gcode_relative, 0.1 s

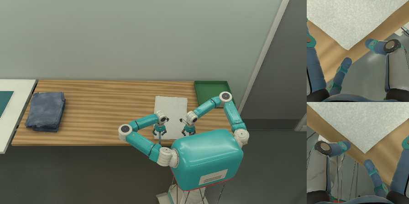R 315 -27 55, 0 -1 -100, -27 -96 1, 35, tips 0 -24 123, 95 0 109, 0 24 123, -95 0 110. L 377 194 61, 0 0 -100, -26 -96 0, 35, tips 0 24 123, 93 0 111, 0 -24 123, -96 0 108. Base. Camera -746 661 1643, 66 -24 -71, -30 -95 4

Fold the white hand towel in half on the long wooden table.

T1 G91 G1 X-0.4 Y0.1 Z-8.3 A0.0 B0.0 C0.0 S35.6
T2 G91 G1 X1.6 Y0.4 Z-8.7
M100 (base) 0.4 0.0 0.0
